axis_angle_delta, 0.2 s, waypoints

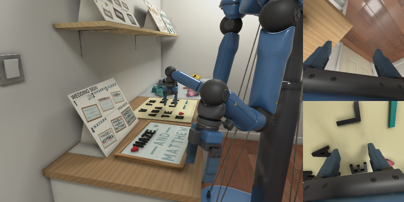R 389 -389 48, 0 0 -100, -96 30 0, 63. L 374 435 108, 17 12 -98, -30 95 6, 94. Base. Camera 501 944 463, 1 -96 -28, -100 -1 -2

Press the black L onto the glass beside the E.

right position: -1.5 -4.5 -0.3; rotation: -0.93 0.31 0.21 0.5
left position: 0.0 0.0 0.0
base: 0.0 0.0 0.0
